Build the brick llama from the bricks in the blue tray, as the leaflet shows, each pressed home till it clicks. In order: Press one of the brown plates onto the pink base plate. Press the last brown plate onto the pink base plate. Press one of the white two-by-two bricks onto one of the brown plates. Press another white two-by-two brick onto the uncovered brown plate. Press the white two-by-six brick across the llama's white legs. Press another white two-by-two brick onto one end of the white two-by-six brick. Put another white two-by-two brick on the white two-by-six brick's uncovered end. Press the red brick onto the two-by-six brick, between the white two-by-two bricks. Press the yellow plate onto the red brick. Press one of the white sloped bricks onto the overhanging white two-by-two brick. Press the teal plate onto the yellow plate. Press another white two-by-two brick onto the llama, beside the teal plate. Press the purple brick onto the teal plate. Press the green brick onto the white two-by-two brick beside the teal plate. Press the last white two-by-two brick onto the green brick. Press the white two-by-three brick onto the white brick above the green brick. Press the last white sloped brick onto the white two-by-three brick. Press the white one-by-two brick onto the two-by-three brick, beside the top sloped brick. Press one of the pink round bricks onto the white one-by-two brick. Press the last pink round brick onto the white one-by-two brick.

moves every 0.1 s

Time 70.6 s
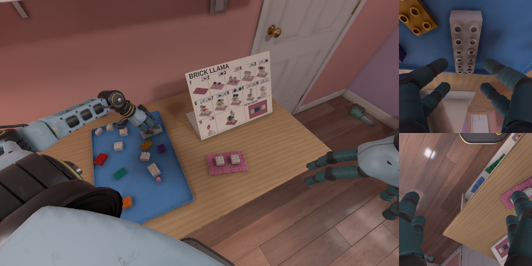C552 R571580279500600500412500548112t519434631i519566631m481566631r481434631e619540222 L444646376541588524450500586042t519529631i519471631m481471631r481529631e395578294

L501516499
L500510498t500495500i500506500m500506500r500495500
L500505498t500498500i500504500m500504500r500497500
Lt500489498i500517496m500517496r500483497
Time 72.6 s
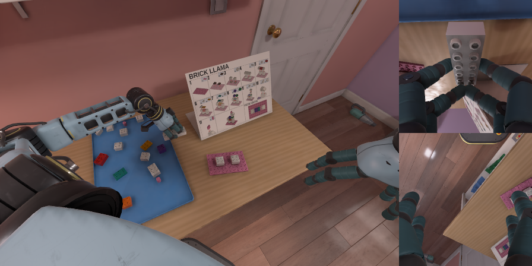C552 R571580279500600500412500548112t519434631i519566631m481566631r481434631e619540221 L478637360542589517464499593025t519521630i519480631m481495626r481505626e399581298

L576495463500510499500
L576495463500510499500
L576495463500510499500
L574496464500510499500
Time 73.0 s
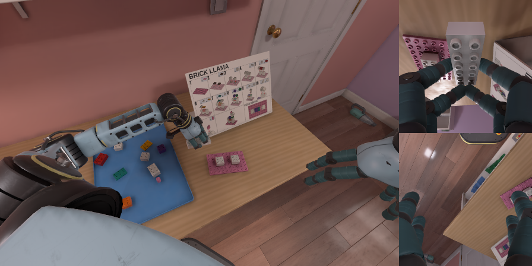C552 R571580279500600500412500548112t519434631i519566631m481566631r481434631e619540221 L504636347544589511475500597025t519521630i519480631m481495626r481505626e414593303

L571498465501510499500
L565500467501509499500
L548507475501507499500
L528514485500504499500
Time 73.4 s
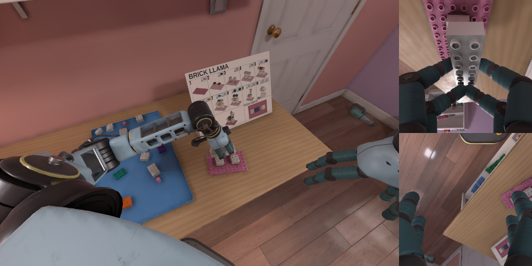C552 R571580279500600500412500548112t519434631i519566631m481566631r481434631e619540221 L526637337546589507485499599025t519521630i519480631m481495626r481505626e431600306

L512513493
hold
hold
hold
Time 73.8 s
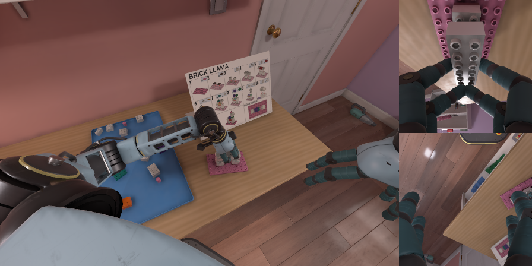C552 R571580279500600500412500548112t519434631i519566631m481566631r481434631e619540221 L530640335546588506487500599025t519521630i519480631m481495626r481505626e433602305

hold
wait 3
L498500500
hold
hold
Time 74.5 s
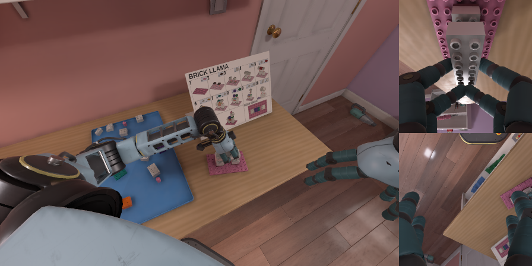C552 R571580279500600500412500548112t519434631i519566631m481566631r481434631e619540221 L529640335546588506487500599025t519521630i519480631m481495626r481505626e433602305

hold
L499505499499501500500
L499510499
L500512499499501500500
L500509499
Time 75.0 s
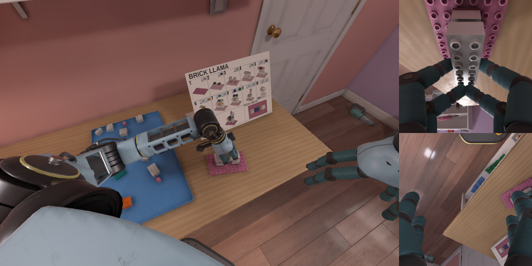C552 R571580279500600500412500548112t519434631i519566631m481566631r481434631e619540221 L529643335546588505488501599025t519521630i519480631m481495626r481505626e433602305

L501506500
L501503500
L501501499
L501500498
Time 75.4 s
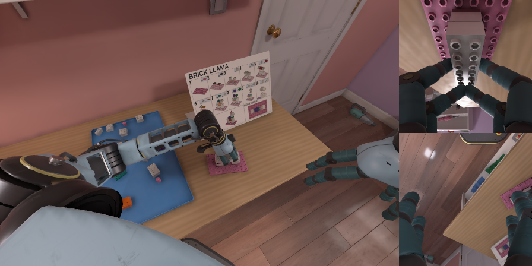C552 R571580279500600500412500548112t519434631i519566631m481566631r481434631e619540221 L530645335546588505488501599025t519521630i519480631m481495626r481505626e433603304

L501500499
L500500500
L500501500
L500501499
L501504499
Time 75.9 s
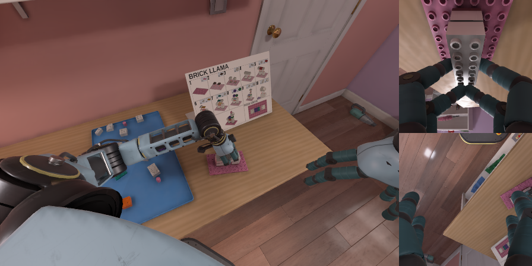C552 R571580279500600500412500548112t519434631i519566631m481566631r481434631e619541222 L530645335546588505488501599024t519521630i519480631m481495626r481505626e434603305

L501508499
L502512500
L503515500
L503515500
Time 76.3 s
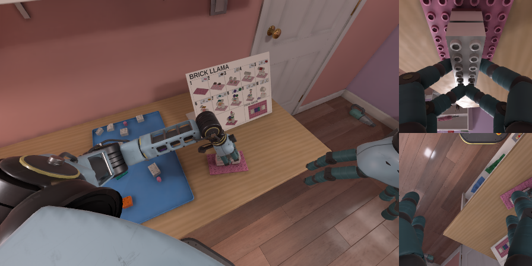C552 R571580279500600500412500548112t519434631i519566631m481566631r481434631e620541223 L531646337546588505488501599024t519521630i519480630m481495626r481505626e435603306

hold
hold
L503514500499501499500
hold
